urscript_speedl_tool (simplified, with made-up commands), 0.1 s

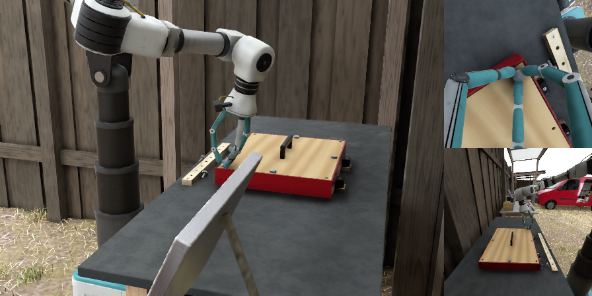R 11 443 1317, -23 96 18, -20 -23 95, 12, tips 0 -11 201, 11 7 202, -11 7 202. Base. Camera 521, 0 30 96, 100 0 0

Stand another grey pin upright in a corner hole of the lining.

speedl(in_tool([0.000, 0.000, 0.000, 0.00, 0.00, 0.00]), a=5)
rq_move(255)
set_thumb([0.000, 0.021, -0.012])
set_index([0.000, 0.000, 0.000])
set_middle([0.000, 0.000, 0.000])
set_base([0.000, 0.000, 0.00])
